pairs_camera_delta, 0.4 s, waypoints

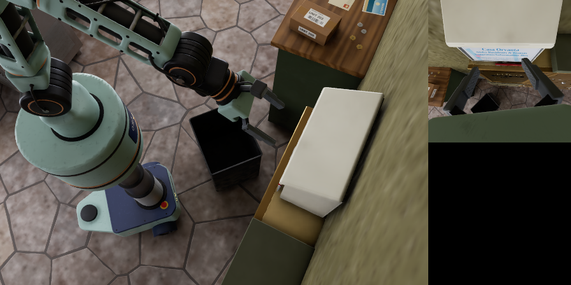R 127 -43 726, 75 45 48, -28 88 -39, 80. Camera 2189, -8 -36 -93

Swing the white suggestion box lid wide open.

position x=+14 y=+12 z=+46 rotation rx=-3.8 ry=+23.3 rz=+3.1
